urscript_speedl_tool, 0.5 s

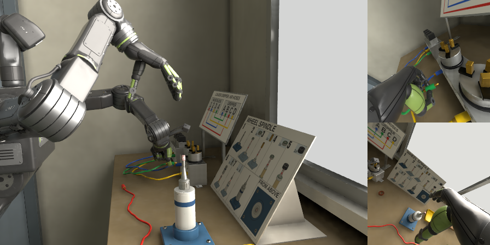R -79 50 785, 0 100 0, 98 0 20, 96, tips 15 -12 123, 21 106 124, 4 106 125, -13 107 122, -28 104 102. L -69 361 1207, 17 97 16, 22 12 -97, 2, tips 18 -34 106, 18 -58 108, 7 -45 63, -10 -42 56, -22 -41 51. Base. Camera 418, 0 15 99, 100 3 0

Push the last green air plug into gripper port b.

speedl(in_tool([0.000, 0.000, 0.000, 0.00, 0.00, 0.00]), a=5) # right
rq_move(0) # right
set_thumb([0.000, 0.000, 0.000]) # right
set_index([0.000, 0.000, 0.000]) # right
set_middle([0.000, 0.000, 0.000]) # right
set_ring([0.000, 0.000, 0.000]) # right
set_little([0.000, 0.000, 0.000]) # right
speedl(in_tool([0.015, -0.011, 0.042, 0.00, -0.01, -0.02]), a=5) # left
rq_move(255) # left
set_thumb([0.000, 0.000, 0.000]) # left
set_index([0.000, 0.000, 0.000]) # left
set_middle([0.000, 0.000, 0.000]) # left
set_ring([0.000, 0.000, 0.000]) # left
set_little([0.000, 0.000, 0.000]) # left
set_base([0.000, 0.000, 0.000])
